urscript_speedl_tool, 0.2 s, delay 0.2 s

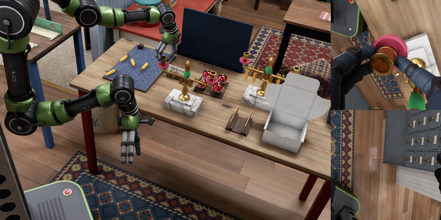R -59 935 825, 10 77 -63, -20 -60 -77, 126, tips 0 -75 146, 12 74 147, -12 74 147. L 47 977 1486, -22 96 -17, 81 28 52, 23, tips 0 21 145, 12 -20 146, -12 -19 146. Base. Camera 1221, 3 66 75, 100 -5 0

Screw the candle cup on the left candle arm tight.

speedl(in_tool([0.000, 0.000, 0.000, 0.00, 0.00, 0.00]), a=5) # right
rq_move(0) # right
set_thumb([0.000, 0.000, 0.000]) # right
set_index([0.000, 0.000, 0.000]) # right
set_middle([0.000, 0.000, 0.000]) # right
speedl(in_tool([0.010, -0.005, 0.000, 0.00, -0.62, -2.01]), a=5) # left
rq_move(192) # left
set_thumb([0.000, 0.018, 0.002]) # left
set_index([0.000, -0.016, 0.001]) # left
set_middle([0.000, -0.014, 0.001]) # left
set_base([0.000, 0.000, 0.00])
